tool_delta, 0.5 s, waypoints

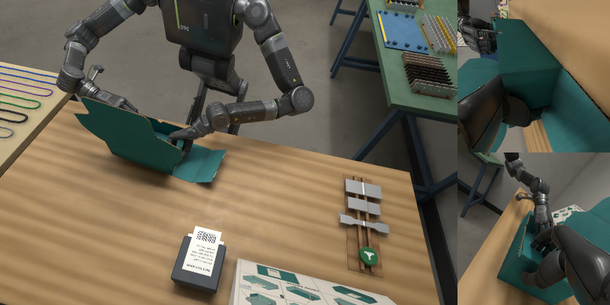R -325 688 616, 37 92 -13, 86 -40 -31, 51, tips 15 14 125, 21 80 125, 4 81 125, -12 78 122, -27 80 109. L -151 739 479, -27 69 -68, 93 -1 -37, 0, tips 15 -39 124, 21 -53 125, 4 -52 125, -12 -51 121, -27 -50 109. Base. Camera 762, 4 82 57, 100 -5 0

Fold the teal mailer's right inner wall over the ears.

R500489515535500500484t500510498i500492499m500492499r500493500l499494500 L503501504500500500500t502488496i499507498m499501499r501500500l501501499 B500500500
